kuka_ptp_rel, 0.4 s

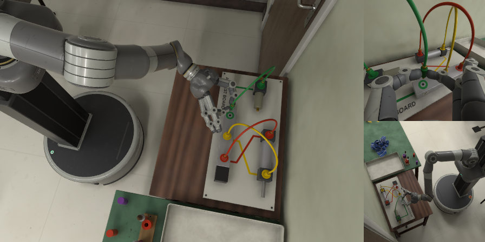R joints 16 76 42 102 58 -96 79, 773 58 128, 85 -38 -36, -41 -91 -1, 8, tips 0 -18 159, 30 105 172, 0 14 161, -30 98 174. Torso joints 872. Camera 715 -340 1008, -11 33 -94, 97 23 -3

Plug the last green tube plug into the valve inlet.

PTP_REL {A1 -0.10, A2 0.09, A3 -0.07, A4 -0.40, A5 -0.12, A6 0.34, A7 -0.25}
GRIP(0.0)
SET_thumb({thumb_x 0.0, thumb_y 1.1, thumb_z 0.1})
SET_index({index_x 0.0, index_y -1.8, index_z 1.1})
SET_middle({middle_x 0.0, middle_y -0.9, middle_z -1.0})
SET_ring({ring_x 0.0, ring_y -1.3, ring_z 0.6})
